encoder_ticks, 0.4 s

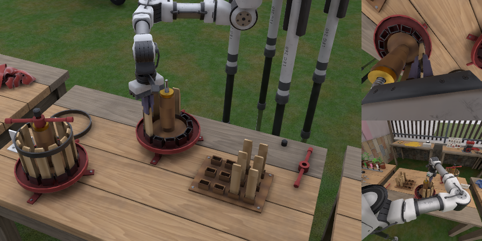R joints 43 92 -87 102 -87 92 -31, 744 69 193, 0 1 -100, 100 -1 0, 8. Torso joints 665. Base. Camera 1329 1016 1016, -48 -62 -62, -79 61 -1
2541,3094,1058,3206,1053,3096,1700,8,665,0,0,2048

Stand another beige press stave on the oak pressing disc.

2544,3089,1052,3212,1043,3088,1703,28,665,0,0,2048
